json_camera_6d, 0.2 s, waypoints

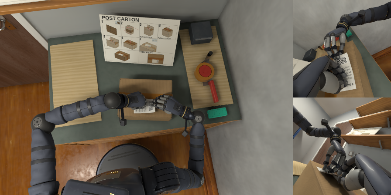R 43 39 1088, -79 -12 60, -48 -48 -73, 1, tips 15 40 124, 21 55 124, 4 56 125, -12 51 122, -28 53 109. L -39 50 1096, 2 27 96, -96 28 -6, 4, tips 15 -37 124, 21 -56 125, 4 -56 125, -12 -57 122, -27 -59 109. Base. Camera 2034, 0 -23 -97
{"right": {"position": [0.043, 0.039, 1.088], "rotation": [-0.373, 0.868, -0.327, -0.480, -0.482, -0.733], "gripper": 0.001, "thumb": [0.015, 0.040, 0.124], "index": [0.021, 0.055, 0.124], "middle": [0.004, 0.056, 0.125], "ring": [-0.012, 0.051, 0.122], "little": [-0.028, 0.053, 0.109]}, "left": {"position": [-0.039, 0.050, 1.096], "rotation": [0.287, 0.921, -0.264, -0.958, 0.282, -0.059], "gripper": 0.004, "thumb": [0.015, -0.037, 0.124], "index": [0.021, -0.056, 0.125], "middle": [0.004, -0.056, 0.125], "ring": [-0.012, -0.057, 0.122], "little": [-0.027, -0.059, 0.109]}, "base": [0.000, 0.000, 0.000]}

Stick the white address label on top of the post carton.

{"right": {"position": [0.043, 0.039, 1.088], "rotation": [-0.373, 0.867, -0.330, -0.479, -0.484, -0.732], "gripper": 0.000, "thumb": [0.016, 0.044, 0.123], "index": [0.021, 0.054, 0.124], "middle": [0.004, 0.055, 0.125], "ring": [-0.012, 0.051, 0.122], "little": [-0.028, 0.053, 0.109]}, "left": {"position": [-0.040, 0.052, 1.105], "rotation": [0.289, 0.919, -0.267, -0.957, 0.281, -0.066], "gripper": 0.004, "thumb": [0.015, -0.037, 0.124], "index": [0.021, -0.056, 0.126], "middle": [0.004, -0.057, 0.126], "ring": [-0.012, -0.057, 0.122], "little": [-0.027, -0.059, 0.109]}, "base": [0.000, 0.000, 0.000]}
